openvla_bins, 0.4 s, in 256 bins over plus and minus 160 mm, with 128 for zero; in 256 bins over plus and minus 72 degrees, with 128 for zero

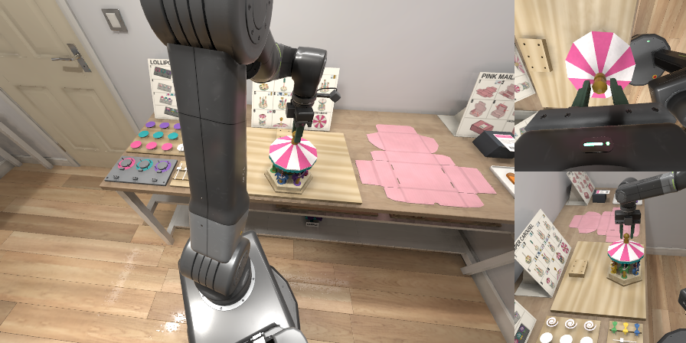R 133 -125 675, 0 63 77, 4 77 -63, 36. Camera 685, 0 -64 -77

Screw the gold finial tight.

127 127 128 128 128 128 85
